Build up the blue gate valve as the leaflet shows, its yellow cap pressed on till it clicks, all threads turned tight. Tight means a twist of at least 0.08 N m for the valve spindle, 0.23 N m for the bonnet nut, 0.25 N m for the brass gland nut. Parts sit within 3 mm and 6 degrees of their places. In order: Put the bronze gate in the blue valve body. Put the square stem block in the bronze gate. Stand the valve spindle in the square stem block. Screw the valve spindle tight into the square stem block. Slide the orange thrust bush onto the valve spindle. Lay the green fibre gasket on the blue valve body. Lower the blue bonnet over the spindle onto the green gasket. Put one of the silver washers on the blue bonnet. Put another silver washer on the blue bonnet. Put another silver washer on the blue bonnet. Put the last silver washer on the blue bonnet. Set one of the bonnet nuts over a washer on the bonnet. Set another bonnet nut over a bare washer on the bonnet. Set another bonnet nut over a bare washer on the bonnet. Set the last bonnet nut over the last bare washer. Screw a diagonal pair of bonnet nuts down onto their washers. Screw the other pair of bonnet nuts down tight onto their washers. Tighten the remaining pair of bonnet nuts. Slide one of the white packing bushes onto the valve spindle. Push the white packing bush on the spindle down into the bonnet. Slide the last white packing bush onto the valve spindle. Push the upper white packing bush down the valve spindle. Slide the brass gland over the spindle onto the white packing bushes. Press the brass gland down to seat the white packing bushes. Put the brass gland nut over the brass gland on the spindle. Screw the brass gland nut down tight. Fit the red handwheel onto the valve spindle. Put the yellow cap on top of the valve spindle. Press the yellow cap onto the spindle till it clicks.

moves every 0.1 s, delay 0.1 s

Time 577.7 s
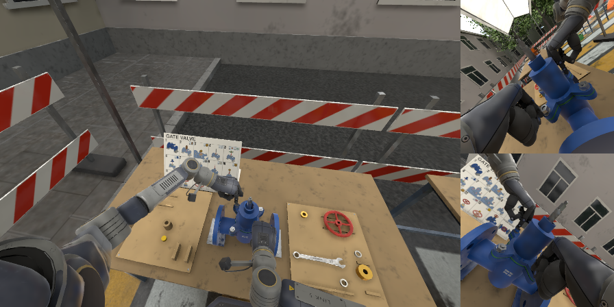C545 R525663311506593537516463591000t521544580i518546624m506543575r490540566l477539560e593624242 L507663344537593494409537515000t521456580i517453624m506456574r490460566l478461560e422613293

R505500507i499505501 L509499494i499496501
R505499500i500498499 L502499493i500502500
R507499495i501497499 L495500492i501503499
R508499494 L494499491i501504499
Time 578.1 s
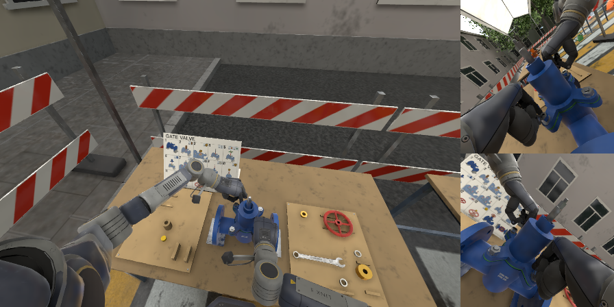C545 R527663314506593537516463591000t521544580i517550625m506543575r490540566l477539560e593624242 L510663341537593493409537516000t521456580i516448626m506456574r490460566l478461560e422613293

R508500495i500501500 L497499490
R508500495 L497500490
R506500494 L496499492i500504499
R502500492 L493499496
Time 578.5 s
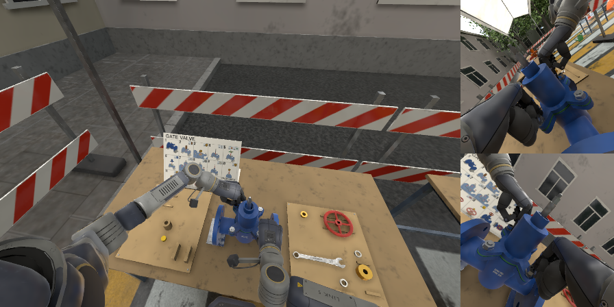C545 R530663312506593537516462591000t521544580i517549625m506543575r490540566l477539560e597621242 L509663338537593494409537516000t521456580i517450625m506456574r490460566l478461560e419614289

R498500490 L491500500i500503499
R497499490i499502501 L490500502
R496499490 L489499502
R496500490i499500500 L489499504i501505498
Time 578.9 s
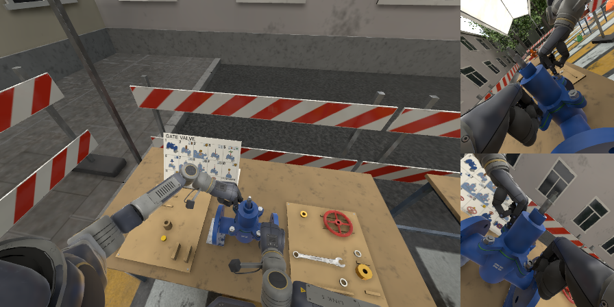C545 R531663309506593537516462591000t521544580i517548625m506543575r490540566l477539560e599620242 L506663337537593493409537516000t521456580i517450625m506456574r490460566l478461560e418615288

R495500492i500498499 L491499505e497496503
R492500499 L498500507i500502499e501495508
R490500505i500498499 L505500509i500499501
R487500505i500502501 L506499508i500498501
